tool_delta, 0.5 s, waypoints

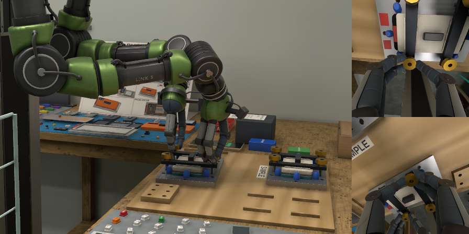R 98 347 1285, -1 100 0, -58 -1 -82, 16, tips 0 -17 143, 12 17 145, -12 16 145. L 3 348 1384, 1 100 0, -23 0 -97, 17, tips 0 18 144, 12 -17 146, -12 -16 146. Base. Camera 411, 1 20 98, 100 -3 0

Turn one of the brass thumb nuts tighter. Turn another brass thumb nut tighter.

R499499500501501459504t500498500i500502500m500502500 L501500500500500452505t500502500i500498500m500498500 B500500500
